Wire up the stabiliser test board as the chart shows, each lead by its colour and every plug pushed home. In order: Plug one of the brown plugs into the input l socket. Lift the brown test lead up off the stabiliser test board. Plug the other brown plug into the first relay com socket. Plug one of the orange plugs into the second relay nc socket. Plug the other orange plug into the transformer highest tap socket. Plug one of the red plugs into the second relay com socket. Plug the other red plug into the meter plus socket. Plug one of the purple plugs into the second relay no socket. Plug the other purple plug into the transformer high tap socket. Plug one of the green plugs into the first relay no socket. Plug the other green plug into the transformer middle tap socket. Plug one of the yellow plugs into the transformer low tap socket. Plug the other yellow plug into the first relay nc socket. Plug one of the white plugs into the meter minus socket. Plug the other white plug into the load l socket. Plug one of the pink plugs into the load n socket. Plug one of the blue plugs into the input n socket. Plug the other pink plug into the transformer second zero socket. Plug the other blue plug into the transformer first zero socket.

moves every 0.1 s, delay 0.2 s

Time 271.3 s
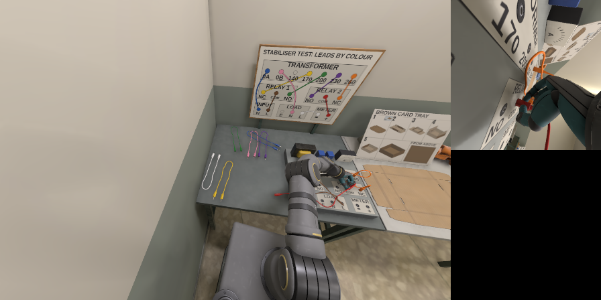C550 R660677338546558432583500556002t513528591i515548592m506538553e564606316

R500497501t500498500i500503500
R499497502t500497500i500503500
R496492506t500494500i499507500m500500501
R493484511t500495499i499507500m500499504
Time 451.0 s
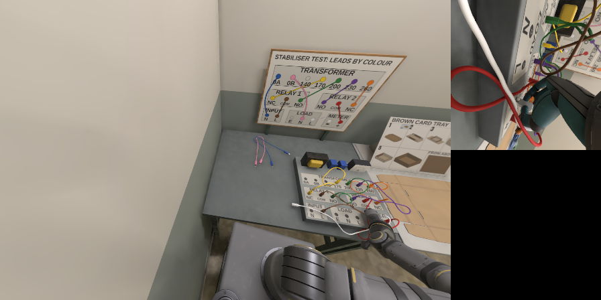C550 R670676302582557505494500600001t510529590i516548592m506538553e606585237

hold
R500500501
hold
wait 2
R500501501i502486492
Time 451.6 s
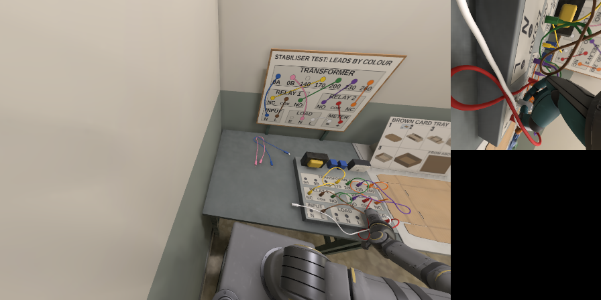C550 R670676301582557505494500600002t511528590i516548592m506538553e605584236

R500504501t505512495i502489493m500500501
R500506500499500501500t504505497i501496496m500499505
Rt503498500i499505499m500499507
R501503501t503496500i499507499m500501506
R502499501t502496500i499507500m500500505
R503496501t502496501i499506501m500500502
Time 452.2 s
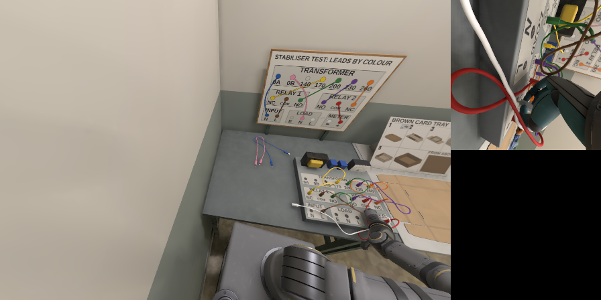C550 R670677301582557505494500600003t513527590i515550591m506536558e606585237

Rm499500502
R502498500m499500503
Ri500501500
Rm500500503
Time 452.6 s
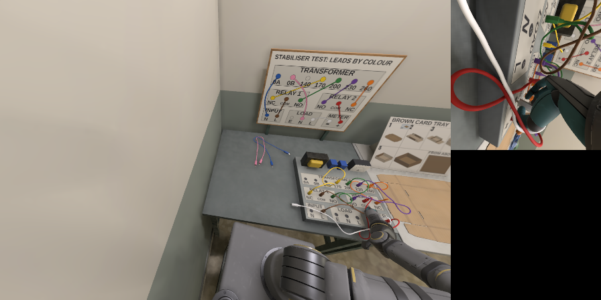C550 R670676301582558505494500600011t515523591i514557592m505537561e605584237

Ri500499499
Ri500500499
R502498500t500505500i501495500m500500501
R503496500
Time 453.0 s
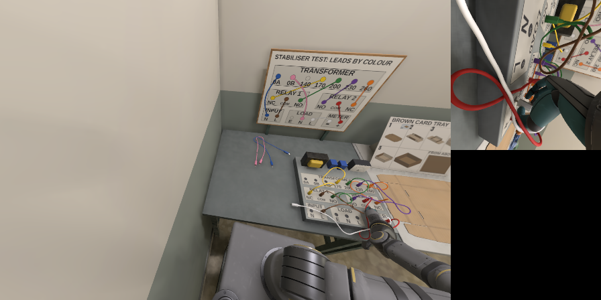C550 R670676301582558505494500600011t515523591i514557592m505536562e605584237

R503495500i500495500
Rt499497500i500495500m501500500
R502498501i500495500m501500500
Ri501495500m500501500
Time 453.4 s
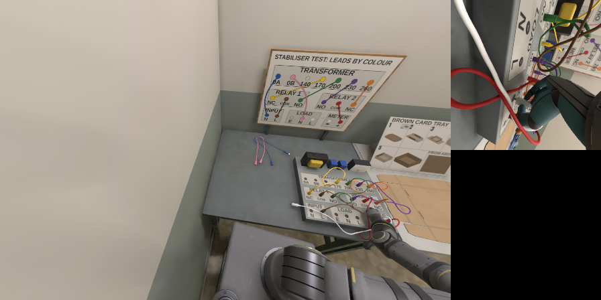C550 R671675301582558505494500600005t516526591i515552592m505536563e605583236

Rt499500499i500499499m499500500
Rt500507497i501495497m499500499
Rt501512496i502491495m500500497
Rt501513495i502489494
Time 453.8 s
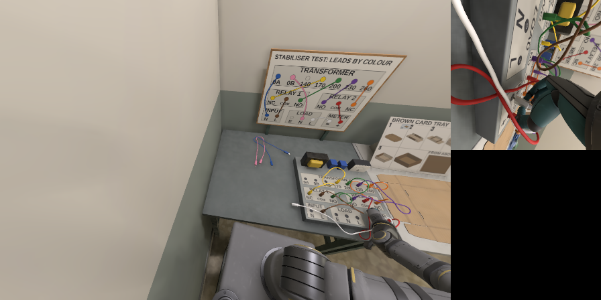C550 R671674301582557505494500600006t514524591i515548591m505537562e605583236

Rt502516492i502487492m500500497
R499501501t503521488i503483488m500500497
R499502500t503519489i502484489
R498503501t503521488i503483488m500500498
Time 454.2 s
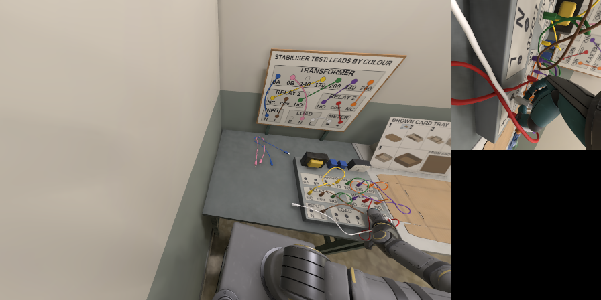C550 R671674301582557504494500600002t514526590i517546590m505538558e605583236

R498504500m500500498
R498506500t504522487m500500498
R498508500t504522487i504483489m500500498
R498509500500500501500
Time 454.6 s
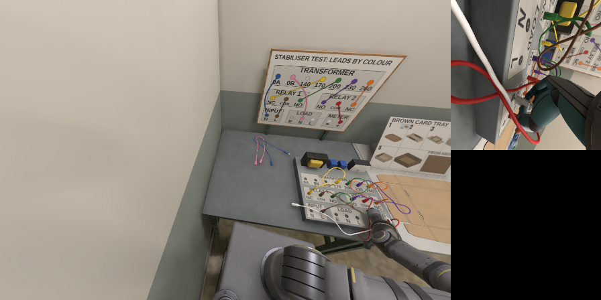C550 R671675301582557505494500600001t513527591i516544590m505539556e605584237

R498509500
R498508499t505522486i504483487m500499499
hold
hold
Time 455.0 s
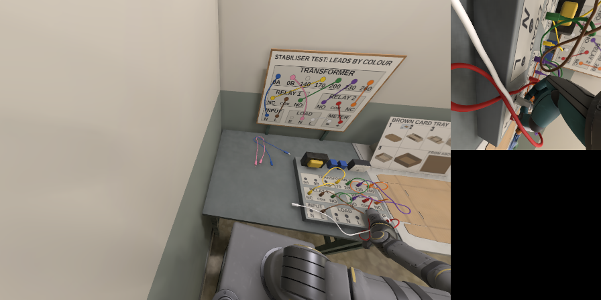C550 R671676302582557505494500600001t511528591i516543590m505540554e606585237

hold
hold
R498501500t507521487i504484489m500499500
R499499501t506514493i502492494m500498503
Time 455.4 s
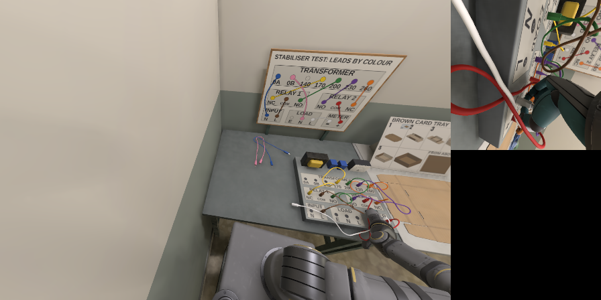C550 R671677302582557505494500600000t511529591i516543590m505539553e606585237

Rt504502498i499506500m500497507
Rt503494500i498514502m500498508
R498499500t503493500i498515502m500499506
R497499501t503493499i498513501m500500504
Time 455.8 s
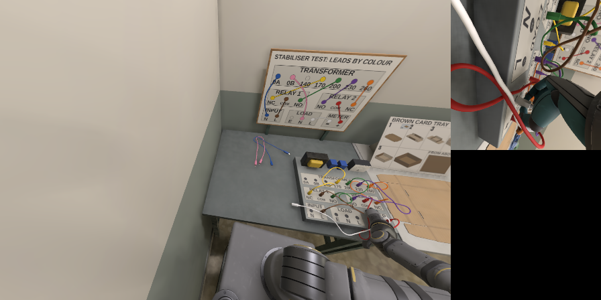C550 R671676302582558505494500600002t512527592i516546590m505537555e606585237

R498498500i499509500m500500504
R498497500t501497499m500500504
R494492500t501499499i500502500m500500502
R489486500
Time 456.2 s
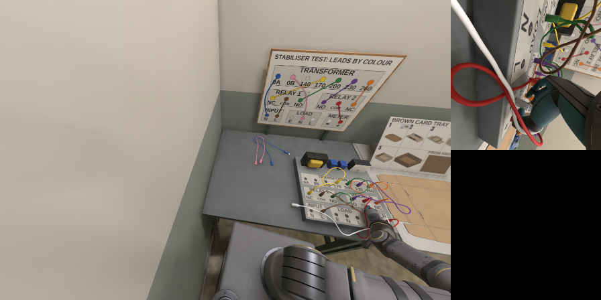C550 R670676302581558505494500600016t515520591i514561591m505537562e605584237

R483474500t500501499i500498500m500500499
R481464500i500496500e478468497
R483456500t499503499i500497499m500500499
R487454500t499508498i501493497m500500497
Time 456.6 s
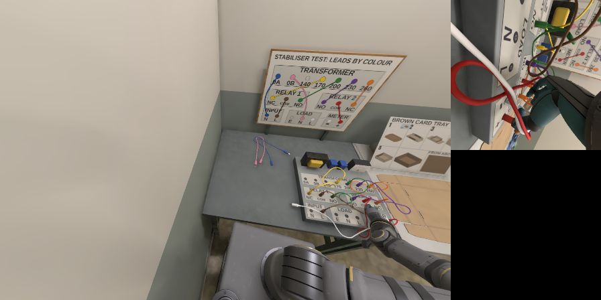C550 R666670301582558505494500600016t515520590i514561591m505537563e602579237

R492457500t500513497i502489496
R496464501t500498501i500500501m500500501
R498477501t500497502i500500502m500500502
Rt500493503i499505503
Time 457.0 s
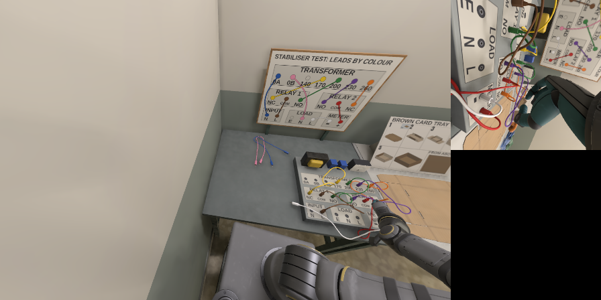C550 R662653301581558505494500600003t514529588i515552588m505537560e592566237

hold
hold
Rt500499500 B499500500
B490501500
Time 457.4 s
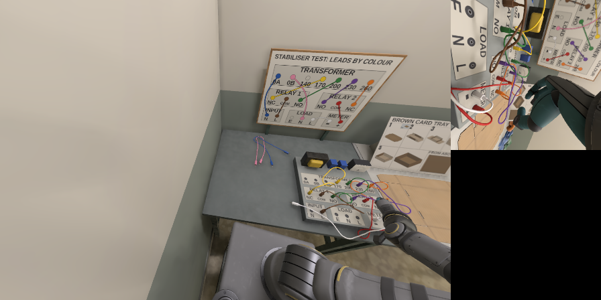C550 R661649301581558505494500600012t514522591i514557592m505537562e588562237

B477502500
B466502500
B465502500
B475501500
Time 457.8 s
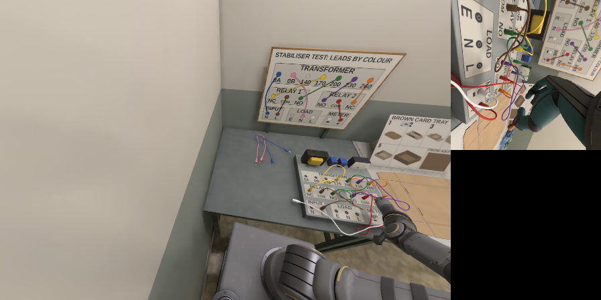C550 R661649301581558505494500600012t514522591i514557592m505537562e589562238

hold
hold
R501501503
hold
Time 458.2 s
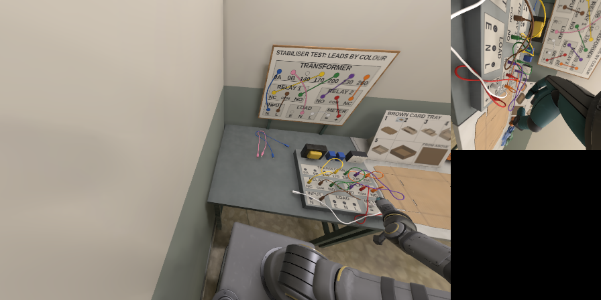C550 R662649302581558505494500600012t514522591i514557592m505537562e588562237

hold
hold
hold
R488496506500501505500
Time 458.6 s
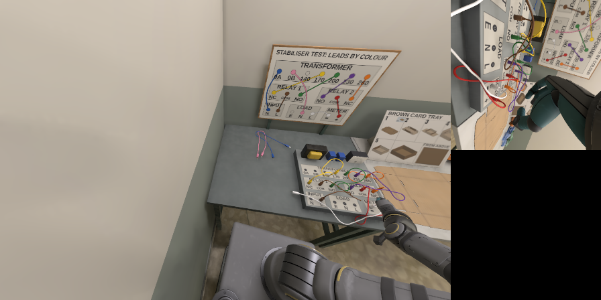C550 R661649301581558505494500600012t514522591i514557592m505537562e588562237

R475493512499502510500
R460493518499503517500
R451497523499504523500
R446501525500506529500
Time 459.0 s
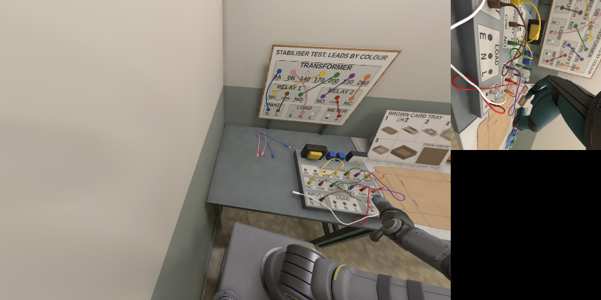C550 R656648304577564503496500600012t514522591i514557592m505537562e585559238

R444503526500506532500
R445504525501506533500
R447506524502506533500
R449509524502506534500
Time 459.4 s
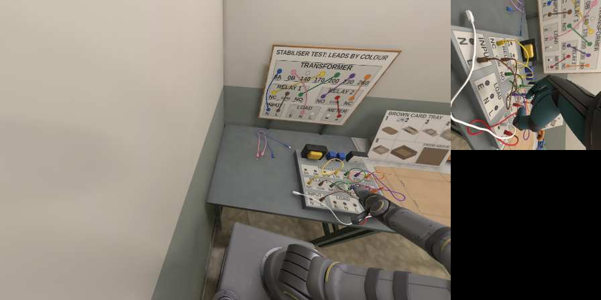C550 R635649312550587499503500600012t514522591i514557592m505537562e578554242

R449514524503506534500
R449520524504506533500
R451527522504506530500
R457531519503505525500
